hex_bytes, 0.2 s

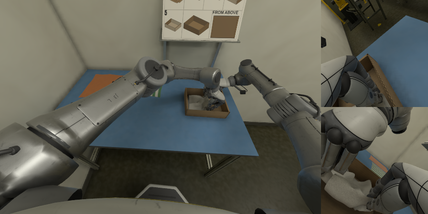R 307 557 575, -41 91 9, -91 -41 7, 0, tips 17 42 136, 25 56 136, 6 55 137, -11 52 131. L 299 559 454, -20 98 5, -98 -20 8, 0, tips 17 -42 136, 18 -56 136, 7 -48 68, -11 -47 60. Base. Head 5 50. Camera 1414, 0 77 64, 100 0 0

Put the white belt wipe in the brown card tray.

80475A84993680B7F1FF68008008008008008008008008008008008008037658638B57FC7F7FFF80080C7F4800800800800800800800800800800800800800800
